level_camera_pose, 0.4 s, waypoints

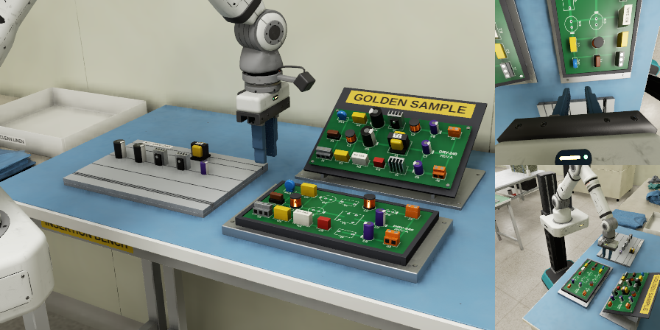R 11 453 1130, 0 100 -1, -52 -1 -86, 28. Base. Camera 553, -2 39 92, 100 5 0
R503613533500600499448499414028 B500500500

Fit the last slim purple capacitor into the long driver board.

R473619560500600499449499414028
